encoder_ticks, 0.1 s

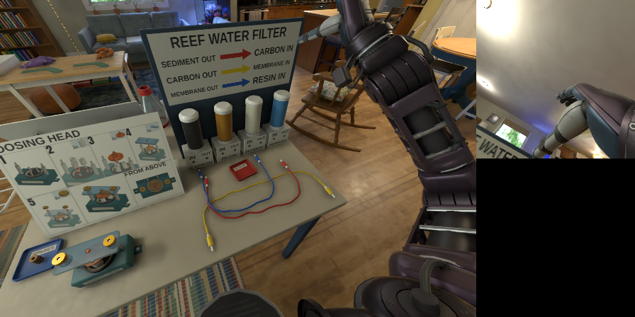R joints 48 67 -12 122 26 -23 60, 512 -244 519, 90 41 -13, 15 -1 99, 81, tips 13 -10 103, 18 89 104, 3 90 105, -11 90 102, -24 88 86. Torso joints 629. Base. Camera 132 -25 555, 67 -15 -72, -23 -97 0
2594,2805,1907,3431,2349,1786,2729,81,13,-10,103,18,89,104,3,90,105,-11,90,102,-24,88,86,629,0,0,2048

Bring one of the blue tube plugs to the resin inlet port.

2671,2767,1770,3433,2163,1911,2613,81,13,-10,103,18,89,104,3,90,105,-11,90,102,-24,88,86,629,0,0,2048
